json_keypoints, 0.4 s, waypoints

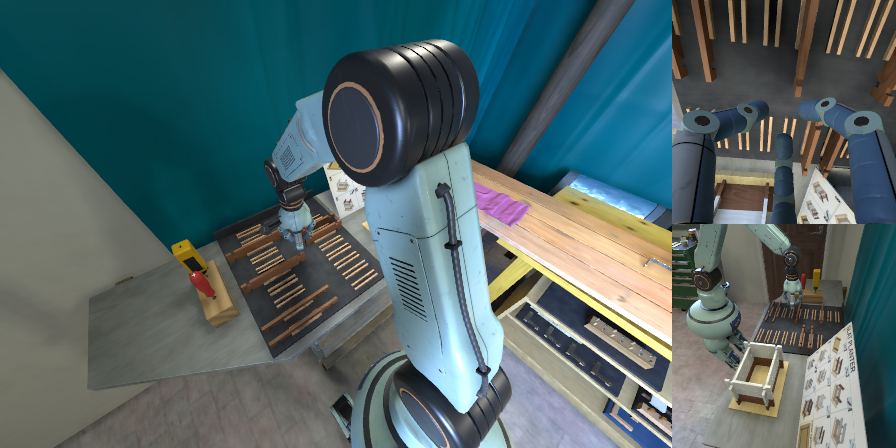R 450 0 153, 0 -1 -100, 92 -40 0, 32, tips 0 -24 147, 21 12 146, -20 12 146. Base. Head -36 47. Camera 36 163 691, 55 -40 -73, -59 -81 0
{"arm": {"points": [450.9, 0.3, 273.0, 426.7, 9.9, 153.0, 474.2, -10.7, 153.0], "thumb": [0.0, -24.4, 146.5], "index": [20.6, 11.7, 146.2], "middle": [-20.4, 11.7, 146.2]}, "base": [0.0, 0.0, 0.000], "head": [-0.629, 0.821]}

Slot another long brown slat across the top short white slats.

{"arm": {"points": [476.3, 112.9, 199.2, 450.3, 112.9, 79.3, 501.6, 113.0, 79.2], "thumb": [0.0, -24.3, 146.5], "index": [20.0, 12.1, 146.5], "middle": [-20.1, 11.9, 146.4]}, "base": [-0.2, 0.1, 0.000]}
